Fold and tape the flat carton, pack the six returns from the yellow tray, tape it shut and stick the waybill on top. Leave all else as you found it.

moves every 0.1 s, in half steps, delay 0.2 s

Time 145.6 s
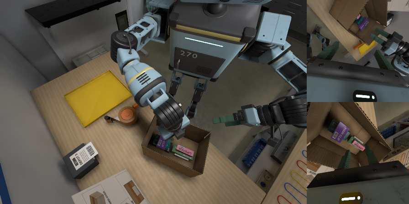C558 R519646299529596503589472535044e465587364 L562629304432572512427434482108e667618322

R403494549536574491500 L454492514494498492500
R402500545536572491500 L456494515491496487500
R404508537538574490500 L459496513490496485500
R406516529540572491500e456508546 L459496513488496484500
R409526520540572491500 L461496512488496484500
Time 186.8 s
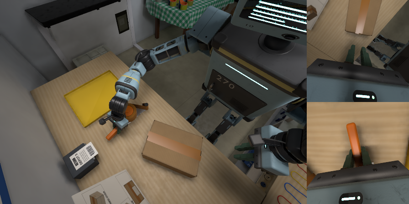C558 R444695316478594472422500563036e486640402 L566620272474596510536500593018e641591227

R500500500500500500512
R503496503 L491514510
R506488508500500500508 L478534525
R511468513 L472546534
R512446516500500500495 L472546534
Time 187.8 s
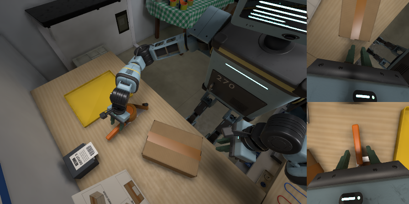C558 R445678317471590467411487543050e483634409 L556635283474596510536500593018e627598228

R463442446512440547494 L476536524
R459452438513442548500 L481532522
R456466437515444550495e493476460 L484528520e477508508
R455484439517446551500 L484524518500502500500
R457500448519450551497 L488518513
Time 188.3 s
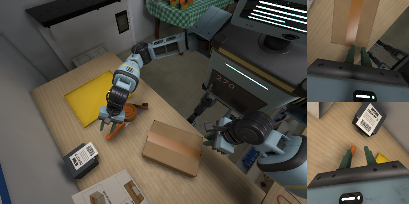C558 R436665304456579457414449493033e481627400 L551644290475596510536500593018e618602231

R466516459516460544500 L488516511
R475520472513470533500 L488516511
R485516485507484519500 L493512509
R495508496502494507500
hold
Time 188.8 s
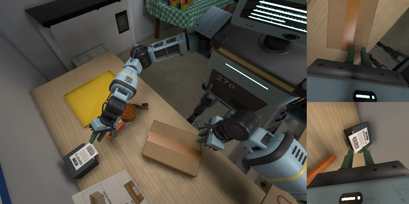C558 R427666293445567450449426456030e481627393 L547649293475596510537500593018e614604233

hold
hold
R500500500
R499504498
R493522494
R487538488
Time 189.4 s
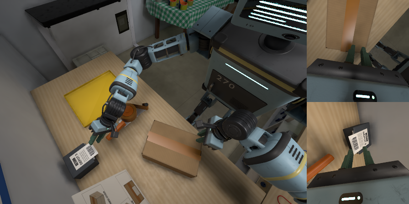C558 R427667292445566449451425456030e482627393 L547650293475596510537500593018e614604233

R482544484
R480538482499502502500
R484530483
R487518488
hold
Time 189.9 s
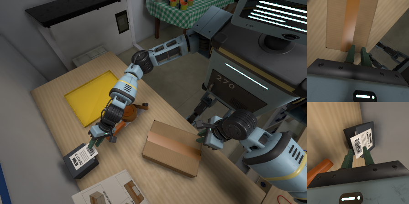C558 R422676289444566450451425456030e484631386 L547650293475596510537500593018e614604233

R499500498
R500500500500500500470
R500500500
hold
hold
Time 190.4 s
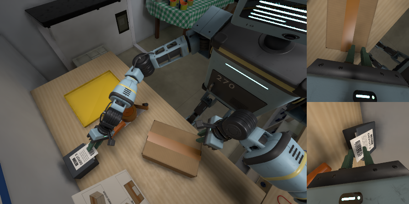C558 R422678288444567450450425456016e485632385 L547650293475596510537500593018e614604233

hold
hold
hold
R500504500
R503492503
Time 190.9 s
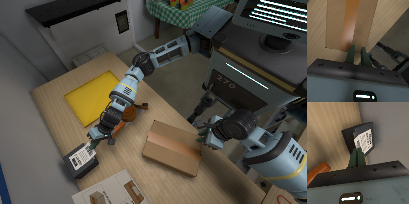C558 R421676288443565449451424457002e484631385 L548650293475596510537500593018e614604233

R508474509
R516460515
R520442518
R519440514497500495500
R521446498473500486500e491488539
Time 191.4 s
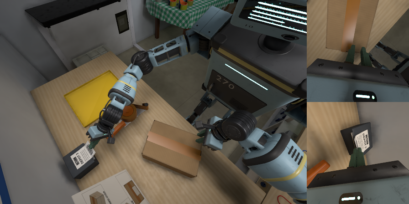C558 R423669289444566450451424457000e482628389 L547650293475596510537500593018e614604233

R532450484448500477500
R552446477434496477500
R574434475425488485500
R598434476427480500500
R619436478435472517500
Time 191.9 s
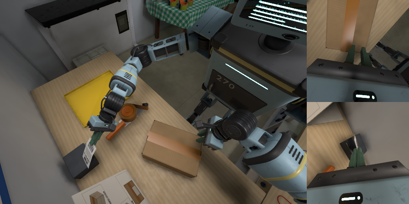C558 R436651286455543421439421491000e483632403 L547650293475596510537500593018e614604233

R631444485446466530500
R637456493457462540500
R641472503472456548500
R643484508481450553500
R635496516488444555500
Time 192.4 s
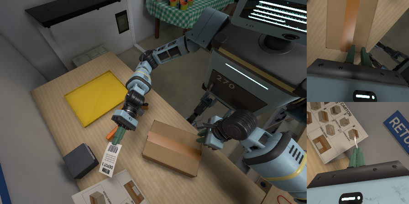C558 R467639284477497403458410513000e493650414 L547650293475596510537500593018e614604233

R624510523497438553500
R608520531505434547500
R593530537511432543500
R582534542514428537500 L500500500
R568536546518426530500
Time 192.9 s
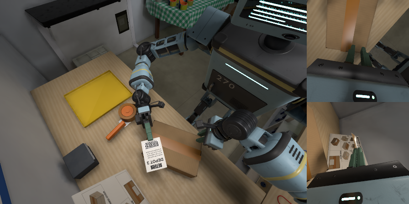C558 R502641290541497409502400504000e484631417 L547650293475596510537500593018e614604233

R557538548524426526500
R544536548527428520500
R532528542525438513500
R520522531520454510500
R510514517511474505500
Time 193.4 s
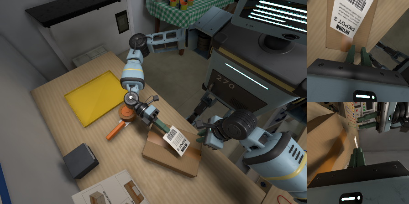C558 R516648302583522448522403494000e479618403 L547650293475596510537500593018e614604233

hold
hold
R500500500
R500502500499498502500 L498502499
R498518499 L490506505500498500500
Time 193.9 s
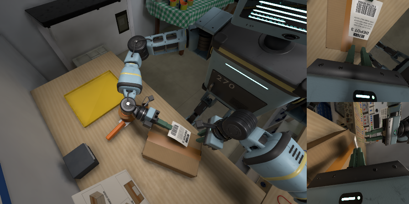C558 R518651305589527464526404491000e479617399 L547649293475596510537500593018e614604233

R494536500500496500500 L480512511
R491550504501494498500 L469520514500498500500
R489556503 L460526516500496500500
R489554503500498500500 L458536517
R489544503 L458546517
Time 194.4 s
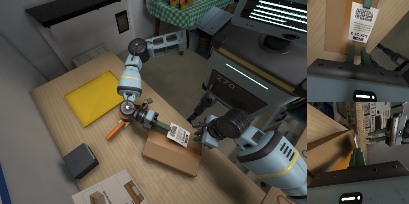C558 R516661305590527467526404492000e480622396 L541654296475596510535500594018e607606236

R491534504 L463554514
R493524504e502504494 L471556513
R498514501 L486552506
R498504499 L495542503
L500530500
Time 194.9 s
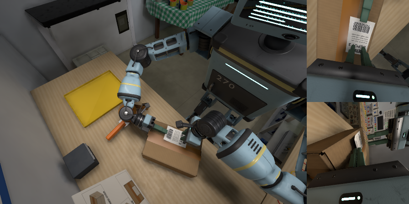C558 R514669306591527468526404492000e481626394 L532666299475596509534500594018e600614241

L500518500
L500510500
hold
hold
R500500500500500500514
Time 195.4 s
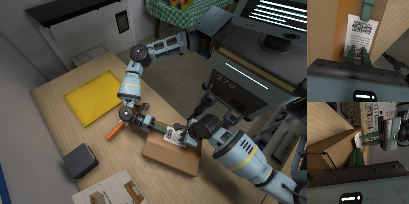C558 R514669306591527468526404492000e481626393 L532671299474596509534500594018e601617241

R500500500500500500507
hold
hold
R498498501499500502508
R496490501
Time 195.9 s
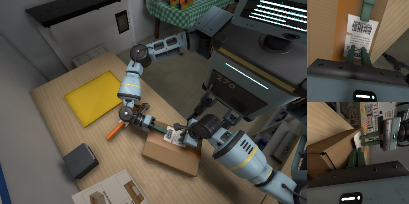C558 R514669306591527468526404492004e481626393 L532671299474596509534500594018e601617241

R486490504 L500506500500500500500
R474490509
R461494514
R447498518
R448500516
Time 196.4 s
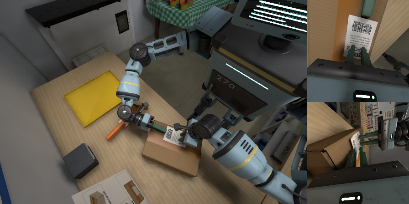C558 R511667308590528468527404492012e480624395 L532671299474596509534500594018e601617241

R466506511
R484512506
R493514502
R498512499
hold
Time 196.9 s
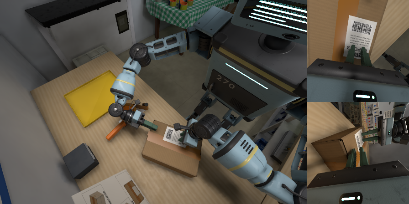C558 R501668311590528468527404492011e481625394 L532671299474596509534500594018e601617241

hold
hold
R500510500
R500514500 L498506499
L491506504
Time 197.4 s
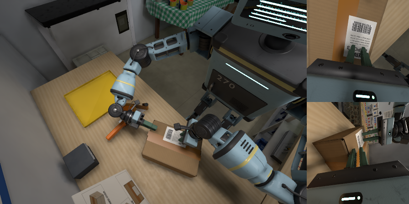C558 R501668311591527468526404493010e481625394 L532671299474596509534500594018e601617241

L479506507
L461506514
L445506518e461496528
L438506520
L438506520
